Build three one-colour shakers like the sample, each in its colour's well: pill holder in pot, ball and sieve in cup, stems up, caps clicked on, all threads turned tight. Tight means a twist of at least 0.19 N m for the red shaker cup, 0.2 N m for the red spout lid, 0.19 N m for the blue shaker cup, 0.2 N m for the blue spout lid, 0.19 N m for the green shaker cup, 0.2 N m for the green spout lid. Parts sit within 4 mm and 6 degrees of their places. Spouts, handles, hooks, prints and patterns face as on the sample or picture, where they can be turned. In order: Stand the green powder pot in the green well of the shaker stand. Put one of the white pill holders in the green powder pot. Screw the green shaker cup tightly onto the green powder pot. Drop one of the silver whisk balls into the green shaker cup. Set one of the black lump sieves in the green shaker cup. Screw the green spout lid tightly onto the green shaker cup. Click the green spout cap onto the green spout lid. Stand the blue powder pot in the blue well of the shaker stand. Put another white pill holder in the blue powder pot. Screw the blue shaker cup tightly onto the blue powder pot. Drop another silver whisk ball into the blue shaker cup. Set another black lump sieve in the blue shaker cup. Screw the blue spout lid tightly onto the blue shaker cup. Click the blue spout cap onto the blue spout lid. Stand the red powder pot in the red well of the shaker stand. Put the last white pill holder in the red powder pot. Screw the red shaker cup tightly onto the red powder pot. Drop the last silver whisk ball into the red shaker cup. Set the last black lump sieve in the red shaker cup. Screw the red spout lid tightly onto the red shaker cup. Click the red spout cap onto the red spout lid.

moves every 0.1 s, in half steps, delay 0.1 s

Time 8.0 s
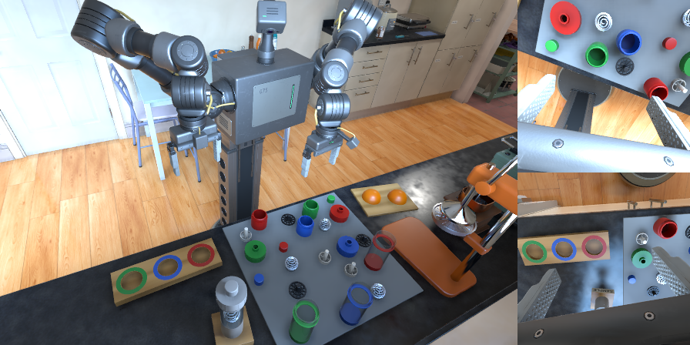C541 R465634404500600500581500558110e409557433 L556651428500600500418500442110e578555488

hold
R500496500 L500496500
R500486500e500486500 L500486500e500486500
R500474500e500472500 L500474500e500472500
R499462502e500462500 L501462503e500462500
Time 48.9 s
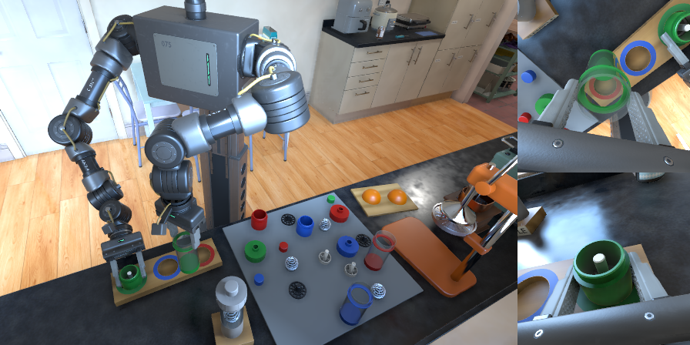C541 R421702354543535416411500454055e355641448 L456661362501600500410500544059e507569379

L391494487499482502500e389508514
L398496483500482500500
L405498482500482500500
L419504484497482501500
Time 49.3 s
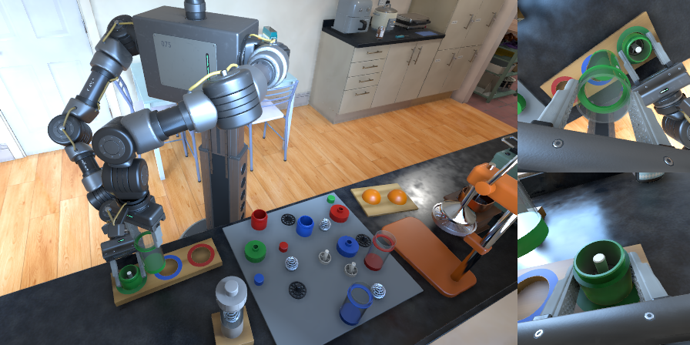C541 R421702354543535416411500454055e355641448 L433660359500600501405500532059e483572384

L435506487497482501500
L458508491499480502500
R502500501 L476510495500482500500
L491508496500490500500
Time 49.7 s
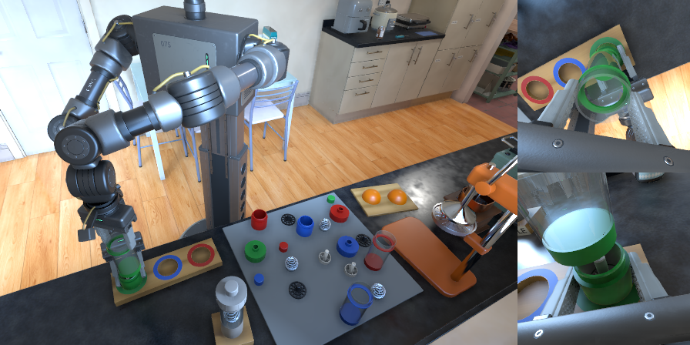C541 R421702354543535416411500454055e355641448 L421662357500600500402500518059e470576388

hold
hold
hold
L501508503498484499500
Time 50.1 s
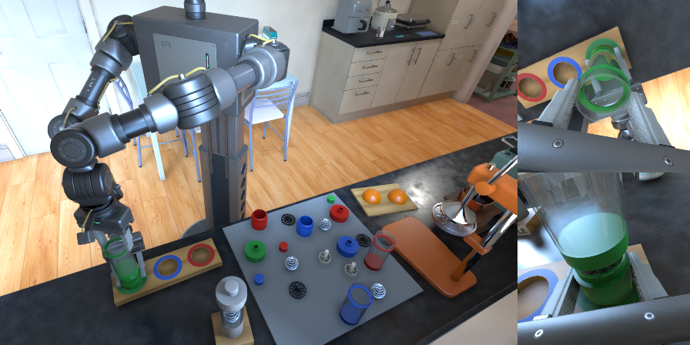C541 R421702354543535416411500454055e355641448 L420663357500600500401500515059e470577389

L500514504498470499500
L501514503500478500500
L502510501
L500508500
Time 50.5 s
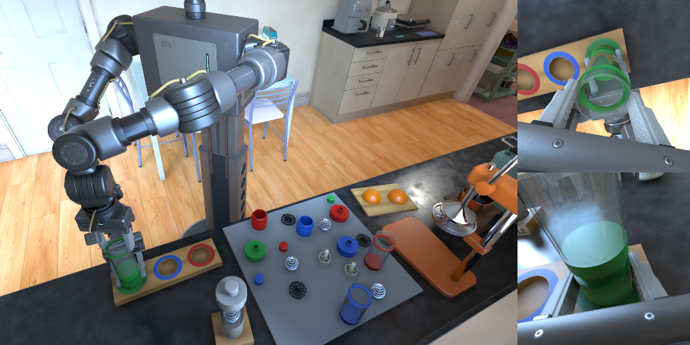C541 R421702354543535416411500454055e355641448 L420665357500600500400500501059e470580388

L499508502
hold
L502502501
hold
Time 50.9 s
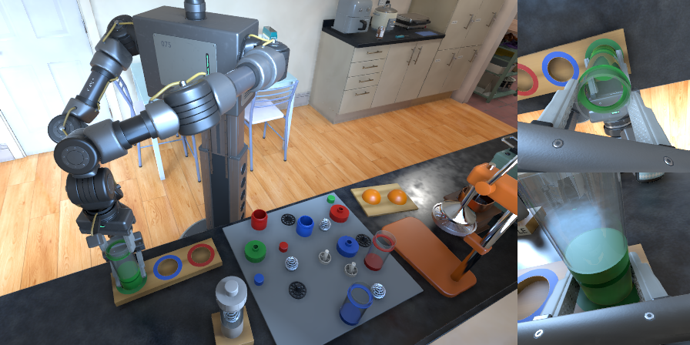C541 R421702354543535416411500454055e355641448 L420667357500600500400500501059e470580388

L500500500
hold
hold
L500504500
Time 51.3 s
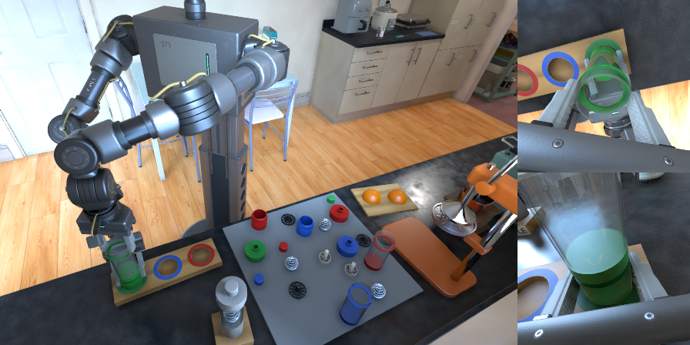C541 R421702354543535416411500454055e355641448 L420667357500600500400500501059e470580389

L502508501500504500500
L502506501500530500500
L502504501500562500500e499484502
L500504500500586500500
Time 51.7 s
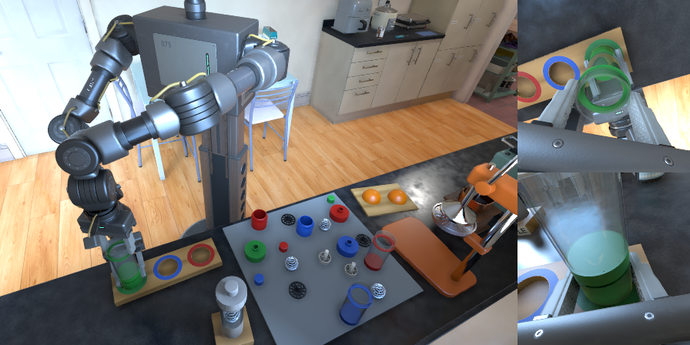C541 R421702354543535416411500455055e355641448 L420668357500600500403500523059e470579388

L500504500500600500500
L500504500500604500500
L501504503500606500500
L501504503500606500500
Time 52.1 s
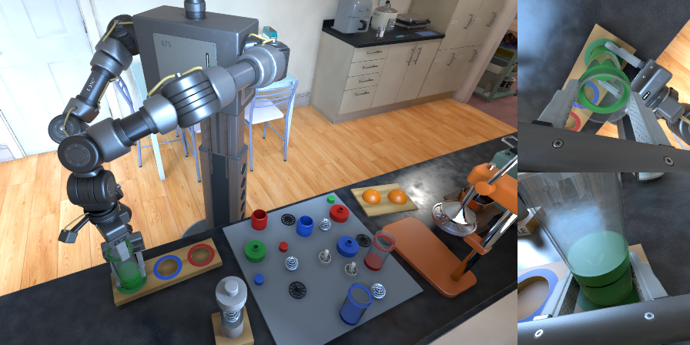C541 R421702354543535416411500455055e355641448 L420668357500600500445500583059e469575389

L502504501500606500500e496496503
L502504501500608500500e500504500
L502504501500608500500
L500504500500608500500e500504500
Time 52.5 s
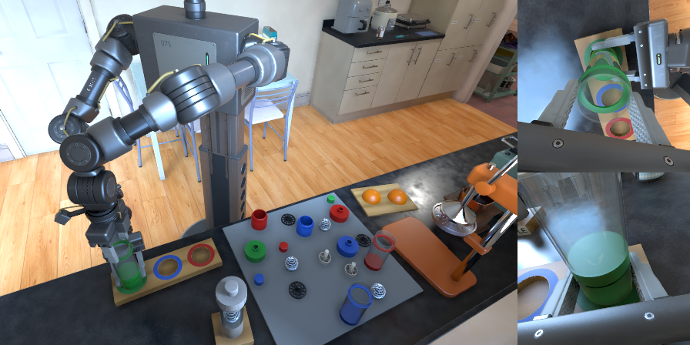C541 R421702355543534416411500454055e355641448 L420668357500600500519500598059e469573389

L499504502501608498500
L500504500501606498500e498506499
L502504501500606500500e504504497
L502504501500608500500e504504497
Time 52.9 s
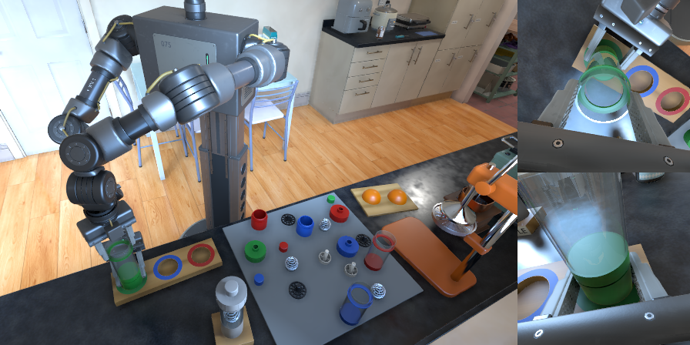C541 R421702355543534416411500455055e355641448 L420668357500600499582500557059e469574389

L502504501500608500500e500502500
L502504501501606498500e497504501
L501504503501608498500e497502501
L502504501501608498500e501504498
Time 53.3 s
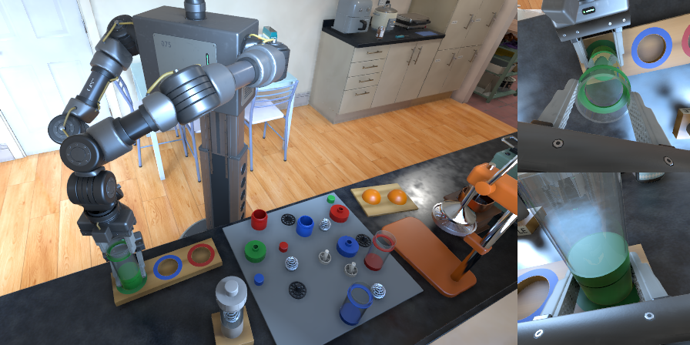C541 R421702355543534416411500454055e355641448 L420668357500600499598500482059e469574389

L502504501502606501500
L502504501502606501500e500502500
L501504503501606498500e498508499
L501504503501604498500e497504501
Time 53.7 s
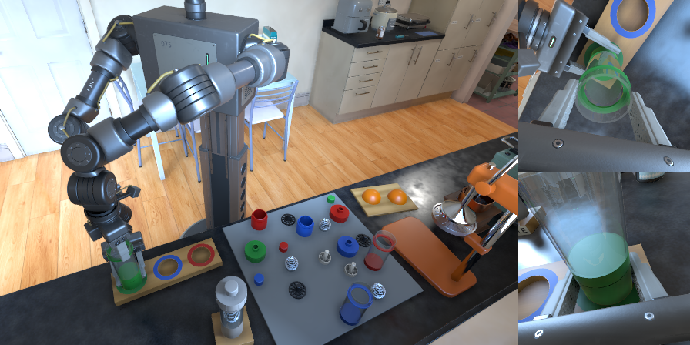C541 R421702355543534416411500454055e355641448 L420668357500600499557500418059e469574389

L502504501501604498500e497500501
L502502501500592500500e500504500
L502502501500574500500
L502502501501554498500
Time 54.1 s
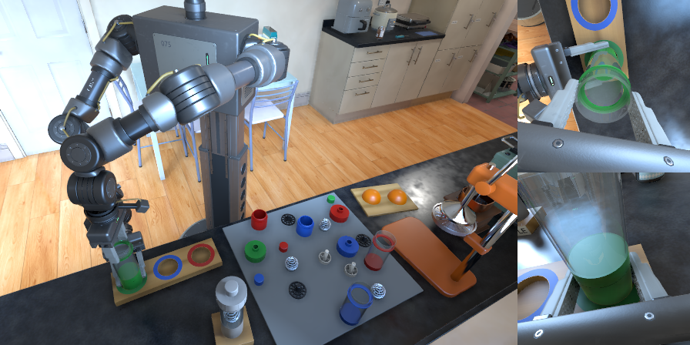C541 R421702355543535416411500454055e355641448 L420668357500600499495499400059e469574389

L502502501501542498500e497504501
L502502501501534498500
L502502501500534500500
L502502501500534500500
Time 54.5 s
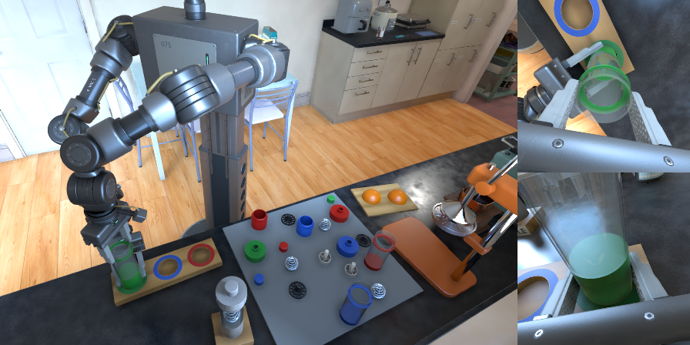C541 R421702355542534416411500455055e355641448 L420668357500600499467499405059e469574390

R500500500500498500500 L502502501501534498500e495508502
L502504501501534498500
L502502501501532498500
L502502501500524500500e500506500
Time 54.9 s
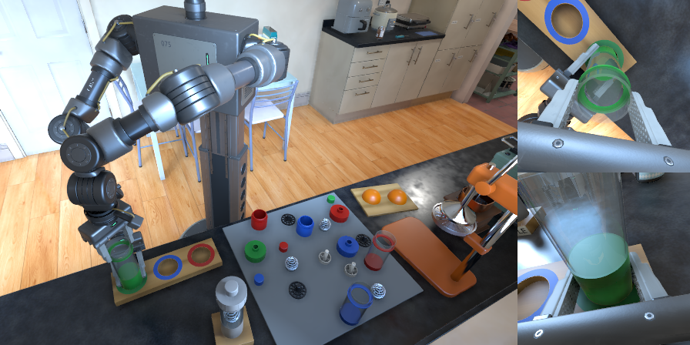C541 R421702354541535416410500456055e355642448 L420668357500600500448499415060e469574390

R500500500500498500500 L500500500500496500500e500500500
hold
hold
R500500500500500500500
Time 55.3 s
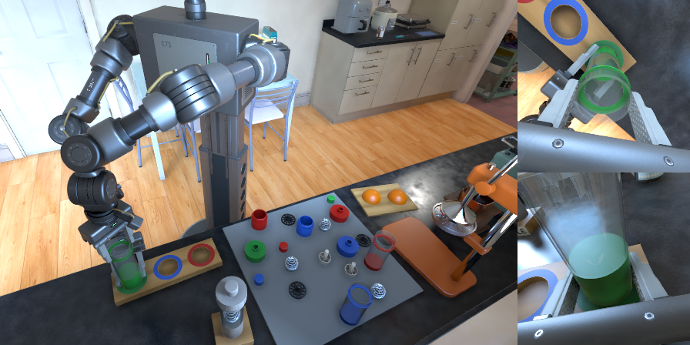C541 R421702354542535416411500455055e355641448 L420668357500600499449499414060e469574390

hold
L500500500500502500500
L500500500500508500500
L500500500500514500500
hold
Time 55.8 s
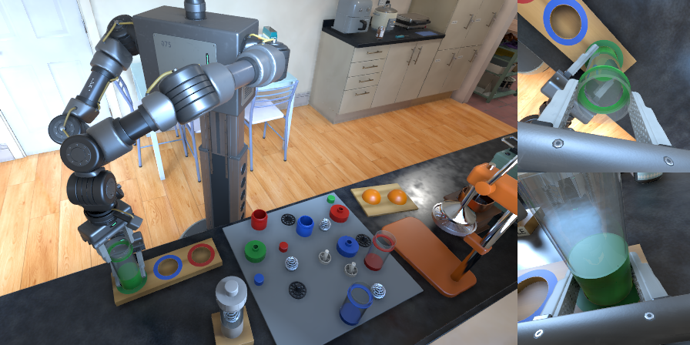C541 R421702354541535416410500456055e355642449 L420668357500600499447499415060e469574390

L501500503500508500500
hold
hold
L500500500502506501510
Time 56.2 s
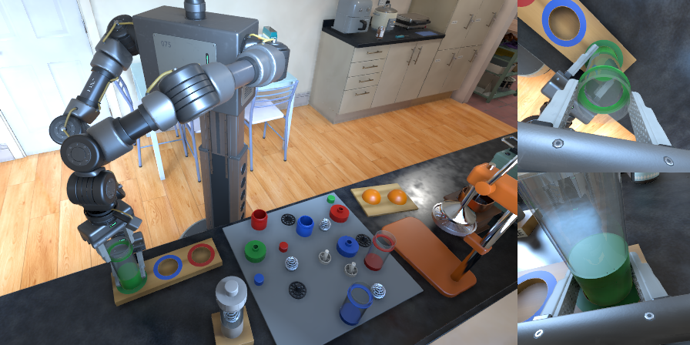C541 R421702354540534415409500458055e355642449 L420668357500600499445499416060e469573390

L500500500500506500509
L500500500500506500500
hold
L500494500500500500500
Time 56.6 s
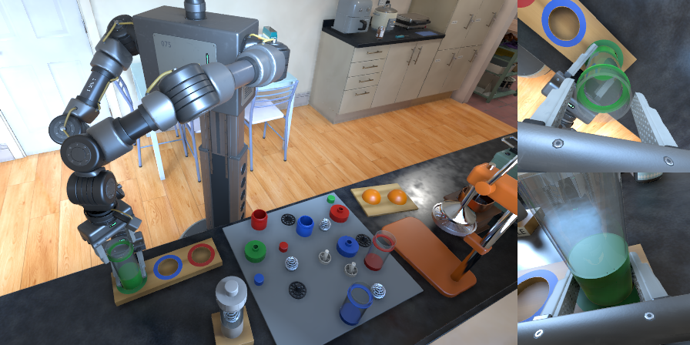C541 R421702354542535416411500455055e355641448 L420668357500600499444499417069e469573390

L502482501502494501500
L504470502502490501500
L510462502500488500500
L522464504500488500487
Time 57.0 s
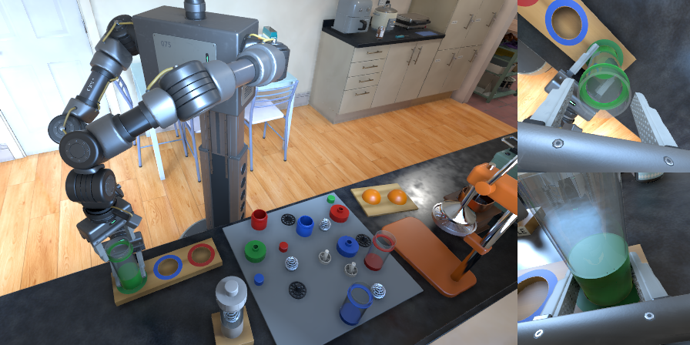C541 R421702354542535416411500455055e355641448 L420664357500600500448500415069e471569389

L549476508500488500500
L576488512500486500500
L596502516500486500500
L609510518500486500500
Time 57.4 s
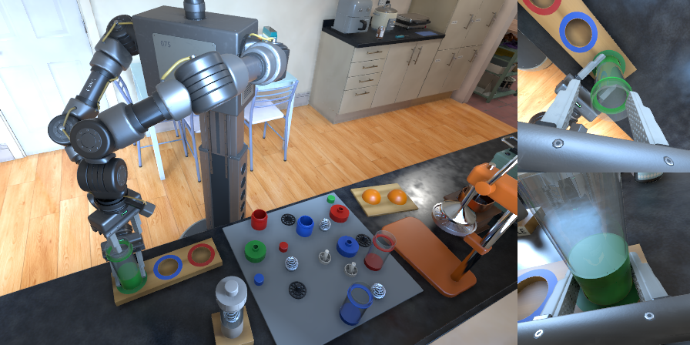C541 R421702354542535416411500455055e355641448 L432660359500600500457499410056e487564383

L611514519502488501500
L611518519503488499500
L608522520501486498500
L605524521501486498500
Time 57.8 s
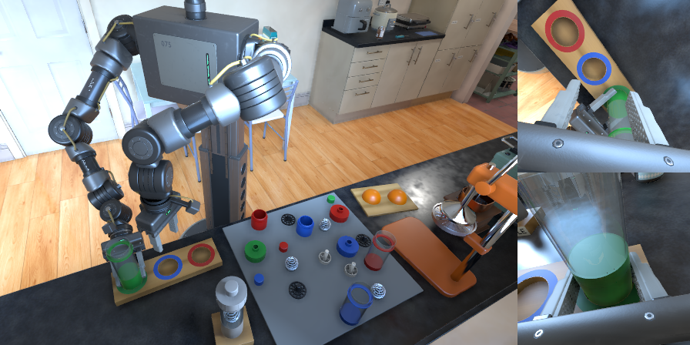C541 R421702354542535416411500455055e355641448 L456663363499600500465500406056e510565380

L608526520500488500500
L606528519502488501500
L606530519502486501500
L604530518501486498500
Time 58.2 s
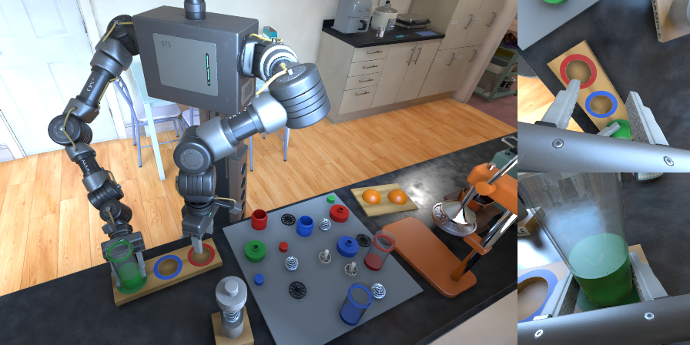C541 R421702354542535416411500455055e355641448 L479669367499600500475500403056e533568381

L604530518501488498500e595530523
L602532519500488500500e601542530
L604536518500486500500e604550538
L606538519500486500500
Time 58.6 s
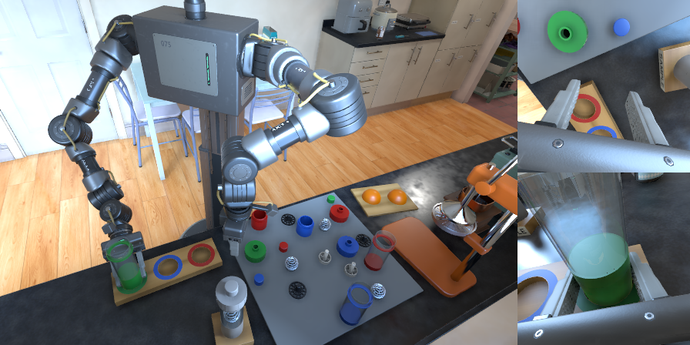C541 R421702354542535416411500455055e355641448 L501676370499600500484500401056e554576387

L602540517500488500500
L598542517501488498500
Re500502500 L593544517501488498500e571538551
L584544515500488500500
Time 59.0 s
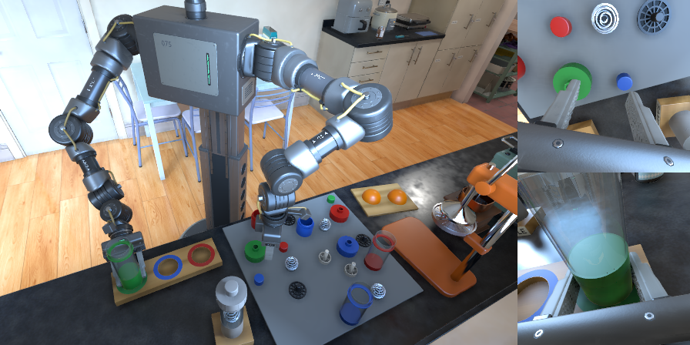C541 R421702354542535416411500455055e355641448 L523685374500600500494500400056e571584397

L570542511500486500500
L549538508500486500500
L526530506498486499500
L510522502498488499500
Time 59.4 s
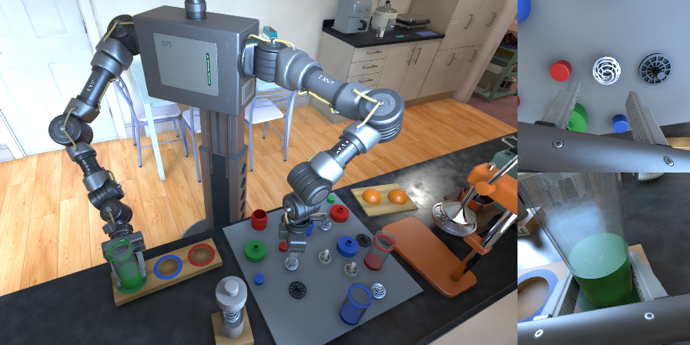C541 R421702354542535416411500455055e355642448 L536694376499600501504501400056e578588403

L504510500
hold
hold
L498514499
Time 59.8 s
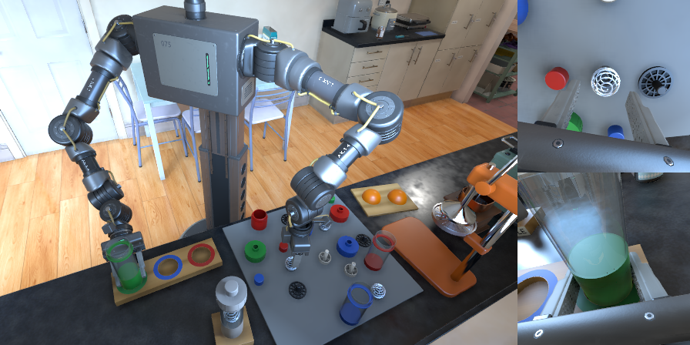C541 R421702354542535416411500455055e355642448 L537695376500600500508500400056e578589403

L499528497
L499534497
L499536497
L500530500
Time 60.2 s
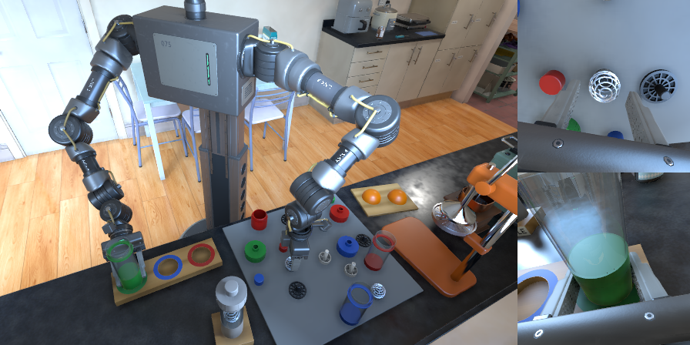C541 R421702354542535416411500455055e355642448 L537701375500600500508500400056e576593401

L500520500
L499510502
hold
hold
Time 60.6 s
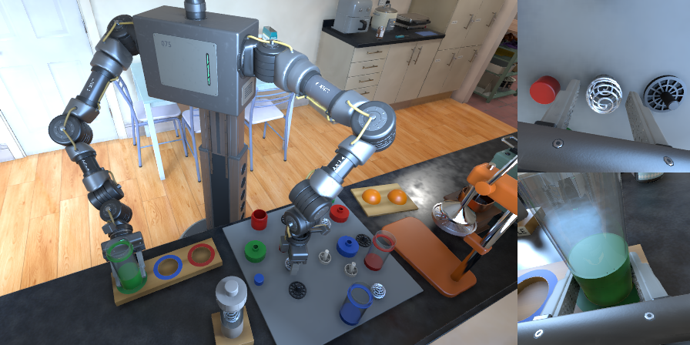C541 R421702354542535416411500455055e355642448 L537705376500600500508500400056e575594401

L500498500500500500481
hold
hold
hold
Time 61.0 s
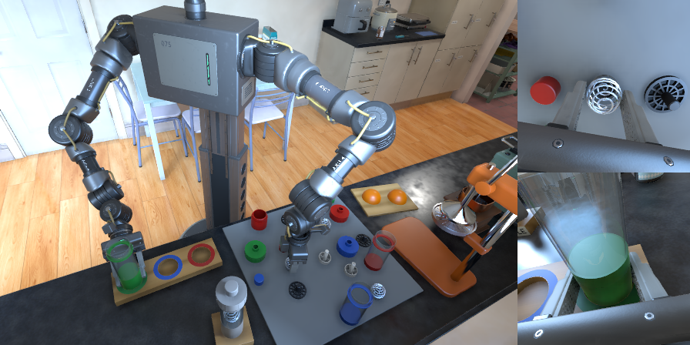C541 R421702354542535416411500455055e355642448 L537705375500600500508500400040e575594401

L500498500
R500494500 L498486499
R500490500 L495468497500500500496
R500482500 L481448498500494500500
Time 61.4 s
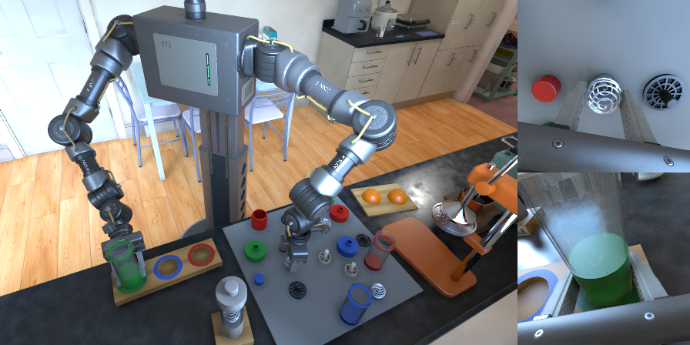C541 R421701354542535416411500455055e354641448 L537702375500600500508500400040e576593401

R499478502 L462434496500490500500
R506478505503500495500 L440428492500488500500
R513486510508500488500 L424428488503486499500e456466462
R524492516512500479500 L412432485503486499500e443462456
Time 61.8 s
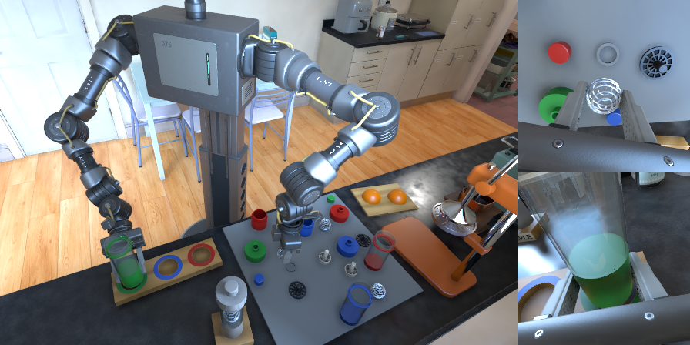C541 R423697356543535417411505455055e352639448 L525687374499600500516500401040e572586397

R533492520517500473500 L407438483500488500500
R541490526519500469500 L404444484500488500500
R542488528520500467500 L406446484500486500500
R542484528521500465500 L404448484500486500500
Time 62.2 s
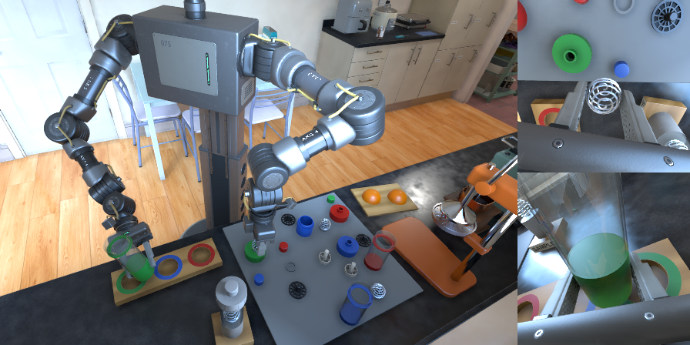C541 R431695360551536422414530458055e352641450 L505675370499600500526500403040e557580388

R541478526521500465500 L401450485500488500500
R537476524520500467500 L399454484500488500500e409456468
R534478522518498471500 L399456484500488500500e402450474
R526478519516498475500 L400456482500488500500e406460480
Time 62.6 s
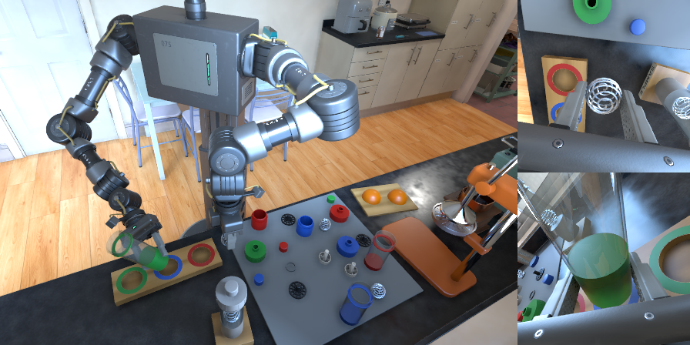C541 R439691365559533427425555464055e352643451 L484665367500600500535500406040e538572382

R522480515511500481500 L398456483500486500500e401468485
R512490508507500490500 L399460484500486500500e398462492
R505496503502500496500 L398462483500488500500e397464498
L398466483499488502500e400478502
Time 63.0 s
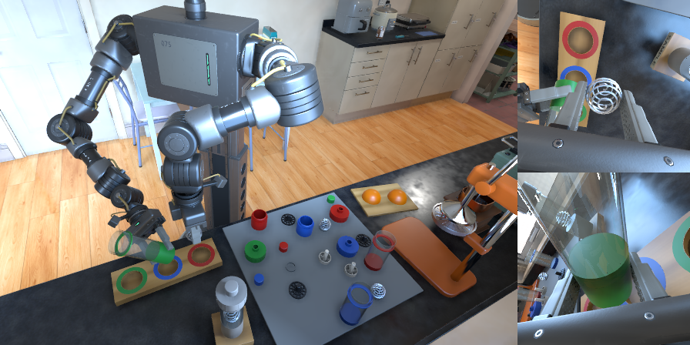C541 R442688367563532429430564467055e352643452 L462656363500600501544500410040e516564380

L396468482499488502500
L396468482500488500500
L395472484500486500500
L399478484498486499500e389486530
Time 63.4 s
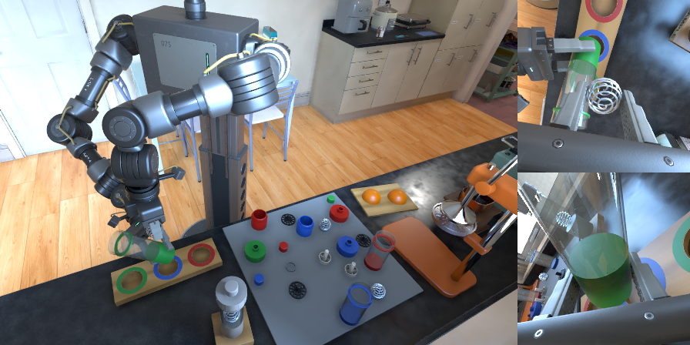C541 R442688367563532429430564467055e352643452 L440650360500600501552501415040e494562382

L404484484497488501500e391490535
L418492486497488501500
L436504490499488502500
L461514493500486500500
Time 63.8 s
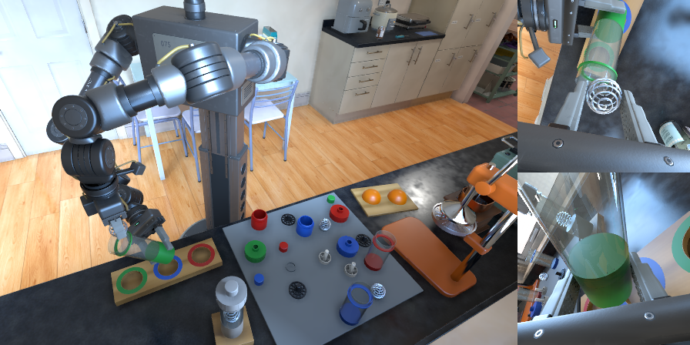C541 R442688367563532429430564467055e352643452 L422648357500600500560500420040e473563389

L482516496500488500500
L495512497
L498504499
hold
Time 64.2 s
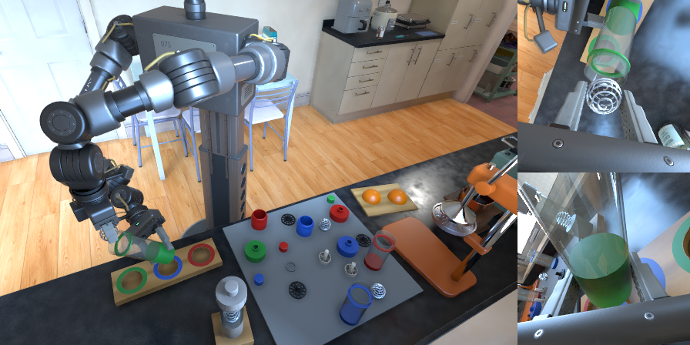C541 R442688367563532429430564467055e352643452 L419651356500600500564501423040e469566391

L501500503500498500500
hold
hold
L500516500
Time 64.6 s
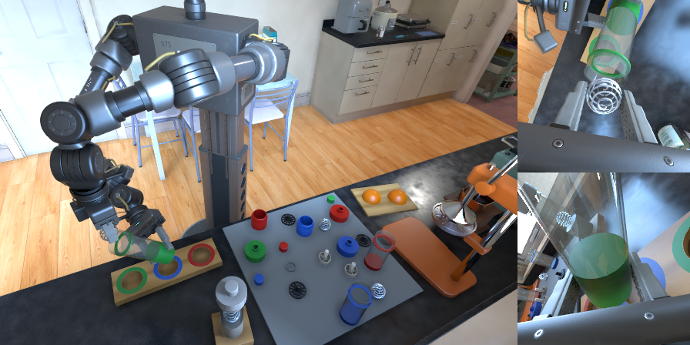C541 R442688367563532429430564467055e352643452 L419651356500600500565501424040e469566391

L500532500
L499534502
L498524499498500499510
L500512500498500499507
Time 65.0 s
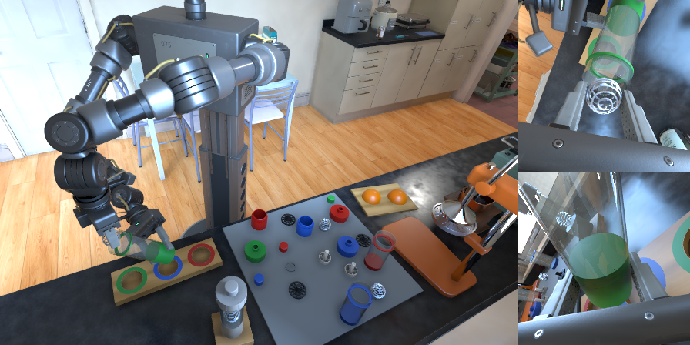C541 R442688367563532429430564467055e352643452 L419657356500600500565500424040e468570390

hold
hold
hold
L500486500500494500500
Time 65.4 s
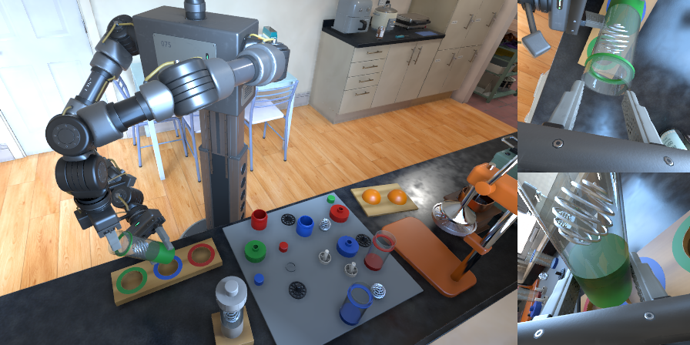C541 R442688367563532429430564467055e352643452 L419657356500600500565500424047e469570390

R498500499499500502500 L502472501500486500500
R491504496495500506500 L513464501500482500500
R484512492491500515500 L530466501500482500481
R476520484484500524500 L557474500500482500500
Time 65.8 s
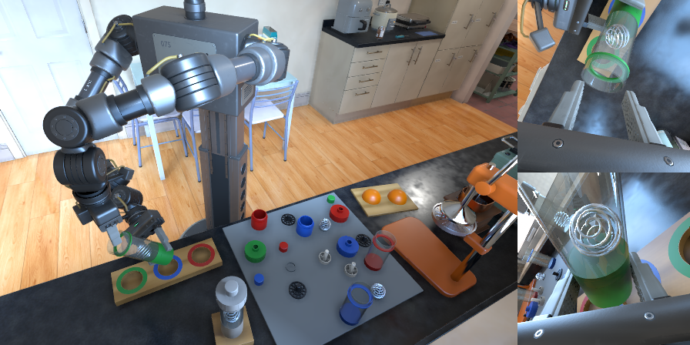C541 R440690366561533428427559465055e352643452 L422651356500600499573500432047e473566389

R470522479482500529500 L580488500502482501500e589468471
R467520476481500531500 L597502501502482501500e599474472
R463520476479500535500 L605512503500482500500
R460518477478502534500 L605518503500482500500
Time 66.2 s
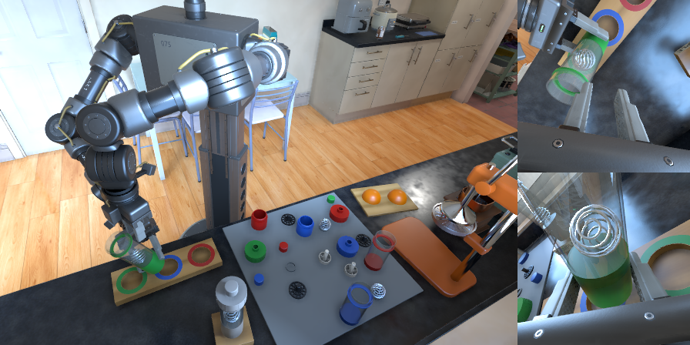C541 R433695361553535423416535458055e352641450 L441651356500600500582500443028e494561382

R458512476478500532500 L603520502500484500500
R458508476481500531500 L603526502503484499500
R461504475482500529500 L601530501503482499500
R471502482484500524500 L603534502500482500500
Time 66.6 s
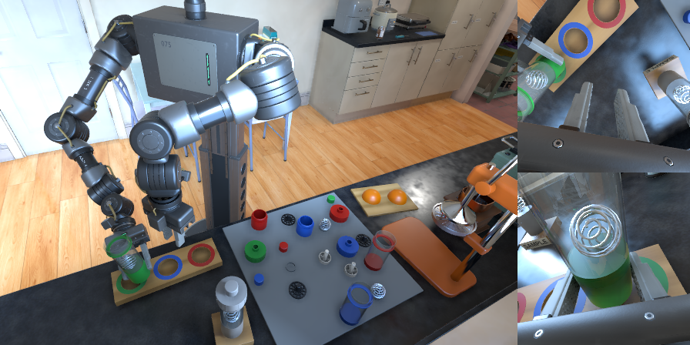C541 R424697356545535418411509455055e352640449 L463656356500600500588500453028e515564380

R479500488491502515500 L603534502500482500500
R491500496497502507500 L602534504500482500500
R496498498498500504500 L600536503501482498500
L598540502501482498500
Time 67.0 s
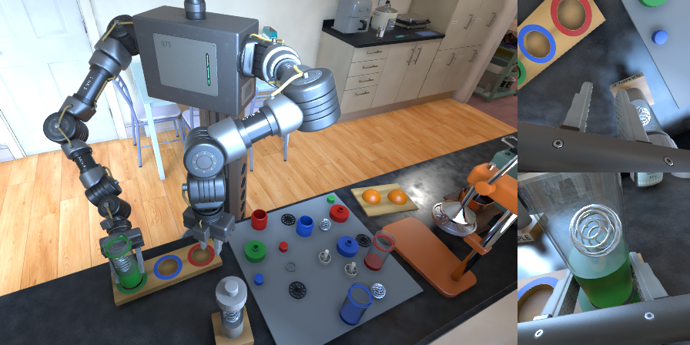C541 R421697354542535416411500455055e352639448 L485664356500600500594500466028e535570381

L599542500500482500500
L597542501500484500500
L598544502500482500500
L597544501500482500500
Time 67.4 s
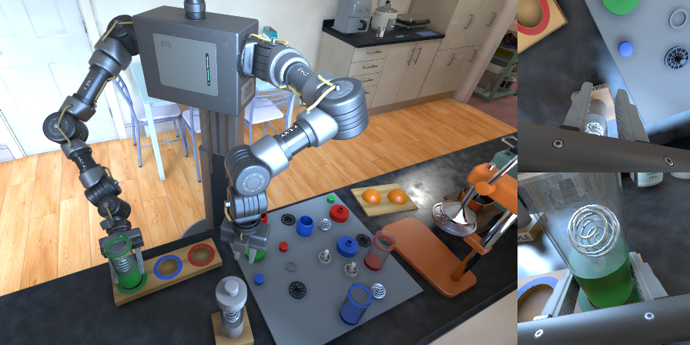C541 R421697354542535416411500455055e352639448 L506673356500600500598500478028e552576386

L595548500500482500500
L594552502500482500500
L590554502498482499500
L583554501498484499500e540524523
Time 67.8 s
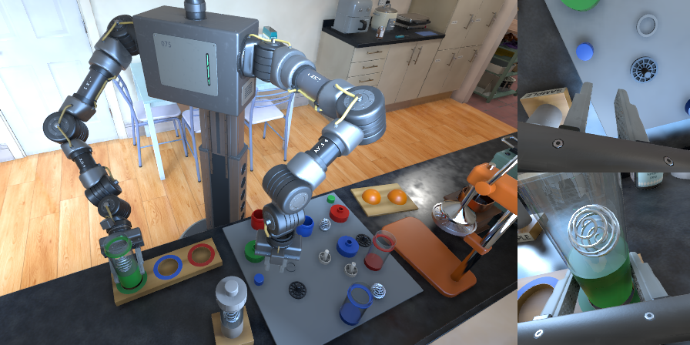C541 R421697354542535416411500455055e352639448 L526684356500600500600500492028e564583392

L575552500500484500500
L559550501500482500500
L543546503498482499500
L524536500498482499500
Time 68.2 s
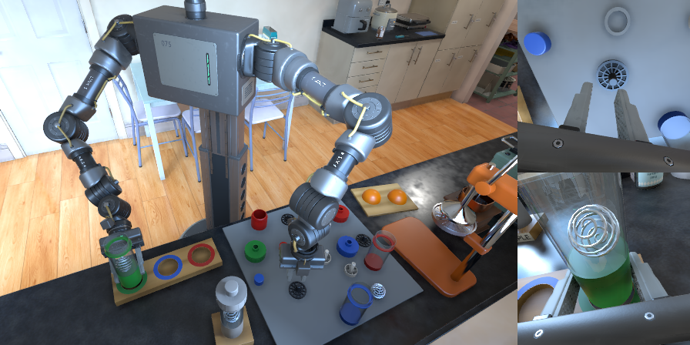C541 R421697354542535416411500455055e352639448 L539695356500600500600500504028e569588395

L511524501500484500500
L502512501500490500500
hold
L500498500
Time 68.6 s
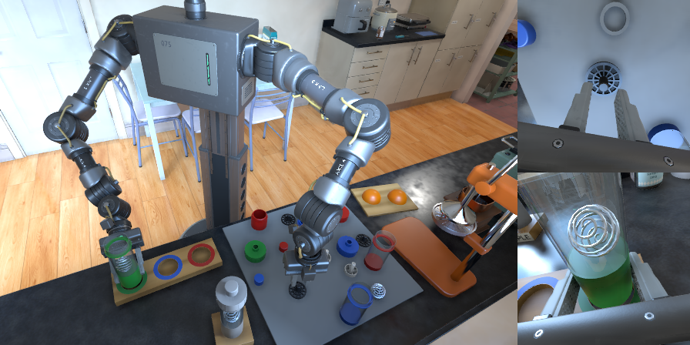C541 R421697354542535416411500455055e352639448 L541698356500600500599500512028e569590395

L500498500
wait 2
R499502502 L499510502
R499508502 L497520501
R499514502 L498526499
